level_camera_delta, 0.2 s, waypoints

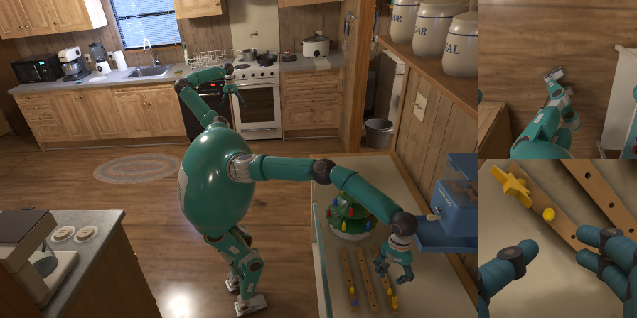R 398 906 645, 0 100 1, -68 0 74, 31, tips 0 -25 146, 12 24 147, -12 23 147. L -124 730 1826, 0 100 0, 99 0 -14, 126, tips 0 75 145, 12 -74 147, -12 -74 147. Base. Camera 1000, -6 53 85, 99 12 0

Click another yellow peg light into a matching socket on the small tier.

R502515490499490500500t500500500i500500500m500500500 L500500500
